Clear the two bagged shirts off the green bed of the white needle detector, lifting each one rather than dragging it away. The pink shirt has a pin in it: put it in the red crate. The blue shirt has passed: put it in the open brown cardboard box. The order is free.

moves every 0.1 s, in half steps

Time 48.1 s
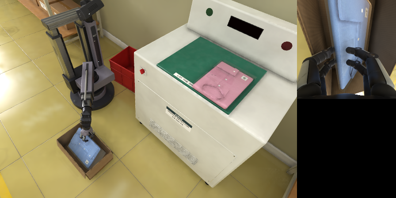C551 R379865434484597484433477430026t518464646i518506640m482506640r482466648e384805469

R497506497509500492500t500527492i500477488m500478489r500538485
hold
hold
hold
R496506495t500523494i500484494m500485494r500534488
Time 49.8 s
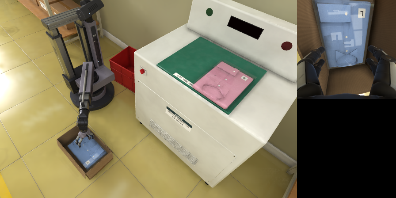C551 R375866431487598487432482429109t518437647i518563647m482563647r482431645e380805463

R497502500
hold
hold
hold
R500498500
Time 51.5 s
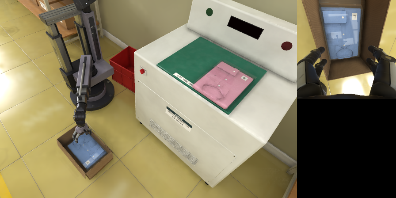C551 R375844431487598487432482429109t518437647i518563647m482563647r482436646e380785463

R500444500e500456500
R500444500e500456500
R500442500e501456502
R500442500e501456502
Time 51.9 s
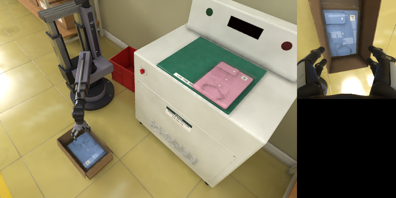C551 R375834431487598487432482429109t518437647i518563647m482563647r482436646e380775463

R500442500e501456502
R500442500e500456500
R500440500e501456502
R500446500e500456500
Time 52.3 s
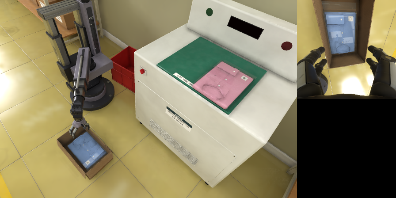C551 R375824431486598487432481429109t518437647i518563647m482563647r482436646e380765463

R500444500e500456500
R500442500e500456500
R500442500e501456502
R500440500e501456502
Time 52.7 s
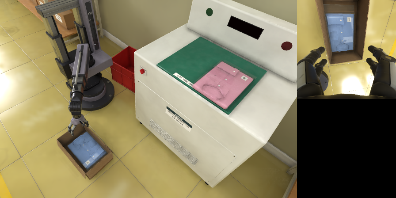C551 R375814431486598487432481429109t518437647i518563647m482563647r482436646e380755463

R500444500e500456500
R500444500e500456500
R500444500e500456500
R500444500e500456500
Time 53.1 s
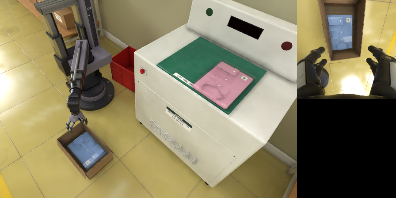C551 R375804431487598487432482429109t518437647i518563647m482563647r482436646e380745463

R500444500e500456500
R500442500e501456502
R500442500e500456500
R500446500e500456500
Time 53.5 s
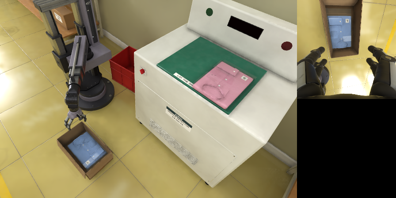C551 R375794431487598487432482429109t518437647i518563647m482563647r482436646e380735463

R500444500e500456500
R500444500e500456500
R500442500e501456502
R500442500e501456502
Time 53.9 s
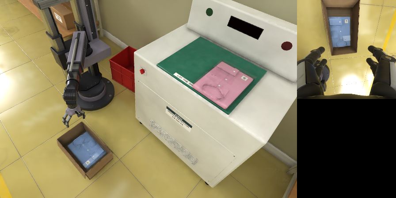C551 R375784431487598487432482429109t518437647i518563647m482563647r482436646e380725463

R500444500e498456501
R500444500e498456501
R500444500e500456500
R500448500e499456498
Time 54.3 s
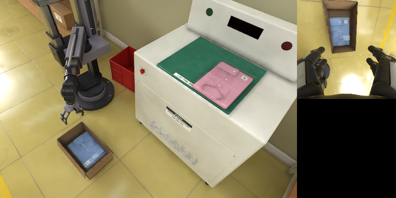C551 R375774431487598488432482429109t518437647i518563647m482563647r482436646e380715463

R500454500e497456497
R500462500e496462498
R499472498e499472498
R499482498e500482500
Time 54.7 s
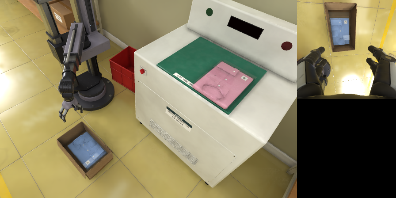C551 R375767430487598488432483429109t518437647i518563647m482563647r482436646e380707463

R500490500e498490501
hold
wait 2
R500498500
R500492500
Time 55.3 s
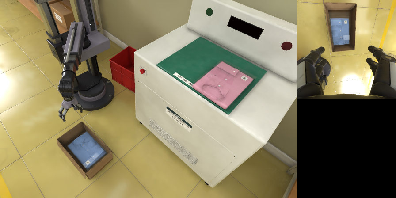C551 R375766431487598488432483429109t518437647i518563647m482563647r482436646e380705463

R500486500e498486501
R500478500e498478501
R500472500e498472501
R500464500e498464501
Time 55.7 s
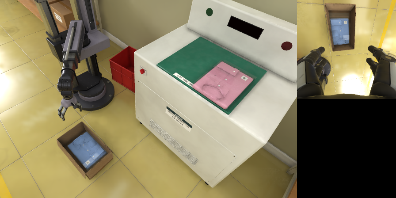C551 R375761431487598488432483429109t518437647i518563647m482563647r482436646e380701463

R500458500e498460501
R500452500e500456503
R500446500e501456504
R500444500e501456504
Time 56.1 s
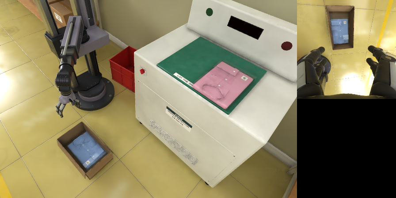C551 R375752431487598488432482429109t518437647i518563647m482563647r482436646e380691463

R500444500e501456504
R500442500e500456503
R500442500e500456503
R500444500e500456503
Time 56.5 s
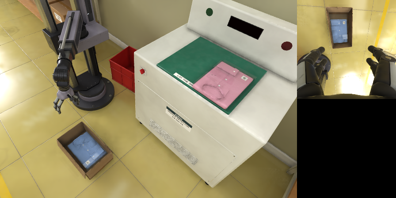C551 R375742431487598487432482429109t518437647i518563647m482563647r482436646e380681463

R500444500e498456501
R500444500e498456501
R500446500e498456501
R500444500e500456500
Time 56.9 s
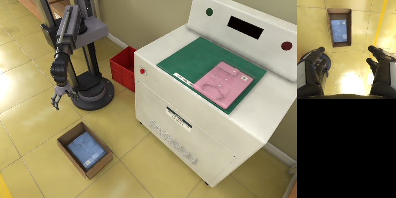C551 R375732431487598487432482429109t518437647i518563647m482563647r482436646e380671463

R500444500e501456502
R500444500e501456502
R500442500e500456503
R500442500e500456503
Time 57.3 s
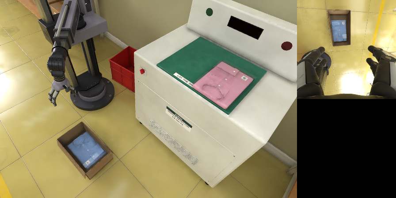C551 R375722431487598487432482429109t518437647i518563647m482563647r482436646e380661463

R500442500e500456503
R500440500e501456502
R500444500e500456500
R500446500e498456501
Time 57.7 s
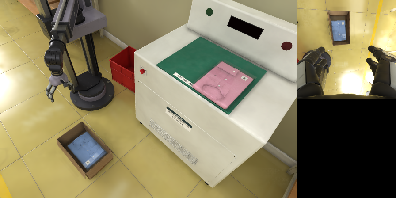C551 R375712431487598487432482429109t518437647i518563647m482563647r482436646e380651463

R500442500e500456503
R500442500e501456502
R500444500e501456502
R500442500e500456503
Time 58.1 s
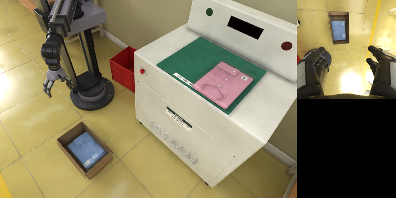C551 R375702431487598487432482429109t518437647i518563647m482563647r482436646e380641463

R500444500e498456501
R500444500e498456501
R500444500e500456500
R500442500e501456502
